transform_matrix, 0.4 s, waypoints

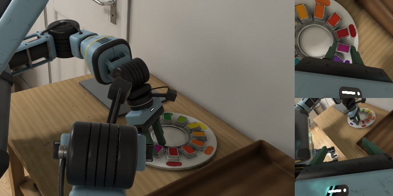R 388 -204 1088, 14 79 -60, 98 -19 -2, 110. L 581 82 854, 31 -28 -91, -68 -73 0, 44. Base. Camera 304 -690 1474, 26 83 -50, 96 -26 6
right matrix: 0.128 0.981 0.145 0.388 0.585 -0.193 0.788 -0.204 0.801 -0.017 -0.598 1.088; gripper: 0.110
left matrix: 0.667 -0.678 0.309 0.581 -0.617 -0.735 -0.282 0.082 0.418 -0.003 -0.908 0.854; gripper: 0.044
base: 0.000 0.000 0.000

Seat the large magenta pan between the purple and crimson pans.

right matrix: 0.129 0.981 0.144 0.388 0.585 -0.192 0.788 -0.204 0.801 -0.017 -0.599 1.088
left matrix: 0.701 -0.631 0.332 0.572 -0.570 -0.776 -0.269 0.087 0.428 -0.001 -0.904 0.889
